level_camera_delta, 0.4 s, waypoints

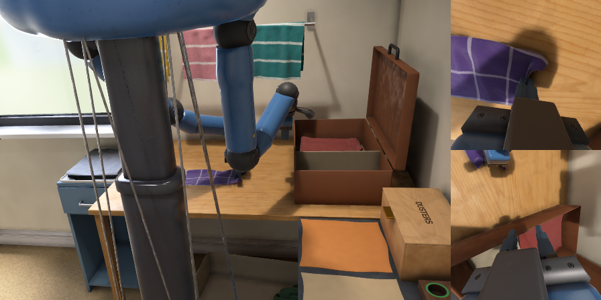R 193 535 1435, 2 84 54, 14 -53 83, 41. L -4 741 1493, -1 100 4, 98 2 -18, 3. Base. Camera 1516, -3 38 92, 100 8 0

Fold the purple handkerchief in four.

R500500500 L499498501500500500497 B500500500
